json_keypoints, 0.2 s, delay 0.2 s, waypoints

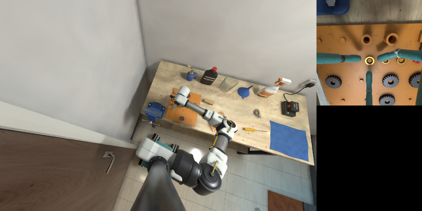R 475 50 6, 0 -1 -100, 93 -36 0, 41, tips 0 -27 167, 24 13 167, -23 13 167. Base. Camera 27 22 1096, 32 17 -93, 46 -89 0
{"arm": {"points": [475.3, 51.3, 126.2, 446.6, 61.6, 6.1, 503.6, 39.4, 6.2], "thumb": [0.0, -26.9, 166.9], "index": [23.6, 13.5, 167.1], "middle": [-23.3, 13.2, 167.1]}, "base": [0.0, 0.0, 0.000]}

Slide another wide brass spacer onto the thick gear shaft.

{"arm": {"points": [475.9, 50.3, 115.3, 451.0, 59.5, -4.8, 500.7, 40.1, -4.7], "thumb": [0.0, -22.9, 167.0], "index": [19.6, 11.5, 167.1], "middle": [-19.3, 11.1, 167.1]}, "base": [0.0, 0.9, 0.000]}
